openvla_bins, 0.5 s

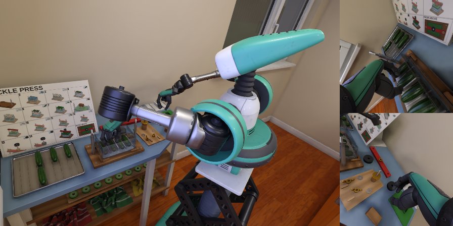R -39 -34 1132, -15 84 52, -89 -34 30, 18, tips 15 30 125, 24 63 125, 6 63 126, -10 40 66, -21 39 60. L -282 139 932, -1 94 35, 83 -19 52, 29, tips 15 -25 124, 24 -69 125, 6 -69 125, -10 -40 64, -21 -39 59. Base. Camera 718, 15 -84 -52

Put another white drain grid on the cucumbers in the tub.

128 128 128 128 128 128 47 128 128 128 128 128 128 128 128 128 128 128 128 128 128 128 139 69 91 128 128 128 78 128 128 128 128 128 128 128 128 128 128 128 129 128 128 128 128 128 128
